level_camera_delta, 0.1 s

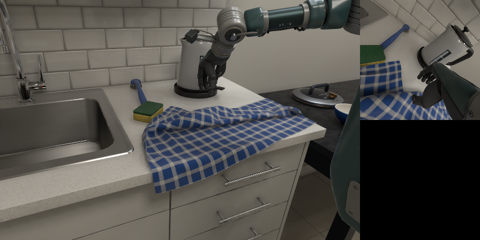R 96 265 767, 3 100 -6, -27 7 96, 45, tips 15 17 124, 21 77 126, 4 77 125, -12 77 122, -27 79 109. Camera 354, 2 44 90, 100 -3 0

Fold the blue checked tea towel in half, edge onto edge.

R451512497504503502501t500500501i500500500m500501500r500500500l500500500
